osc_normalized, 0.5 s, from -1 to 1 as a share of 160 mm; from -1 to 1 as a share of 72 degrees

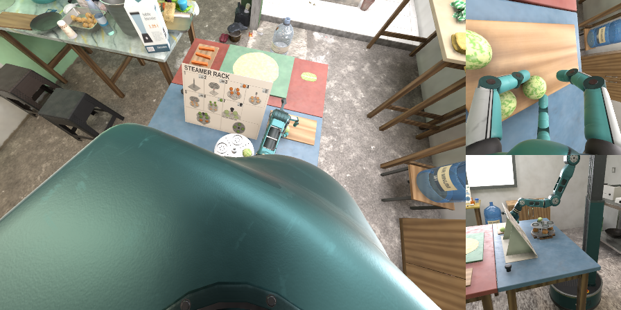R 598 59 46, 45 -46 -77, -36 -88 32, 52, tips 0 -35 152, 29 17 152, -29 17 152. Base. Head 37 70. Camera 74 33 793, 28 21 -94, 61 -80 0

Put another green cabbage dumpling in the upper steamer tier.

[0.003, -0.002, -0.005, 0.000, 0.000, 0.000, 0.44, 0.000, 0.029, -0.002, -0.028, -0.017, 0.001, 0.029, -0.017, 0.002, 0.000, 0.000, 0.000, 0.000, 0.000]
